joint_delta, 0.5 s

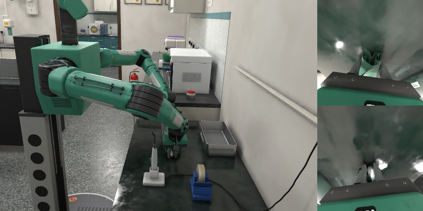R joints 89 29 -120 98 97 -44 -38, 537 -64 781, -7 32 -95, -98 -20 0, 21. L joints 84 53 -117 107 92 -40 -37, 518 209 775, 4 -41 -91, 100 9 0, 49. Torso joints 628. Base. Camera 495 -1203 1421, -3 95 -32, 100 4 3

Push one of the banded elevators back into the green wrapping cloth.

R506483488525460530607479 L499499500498502500498490 B500500500
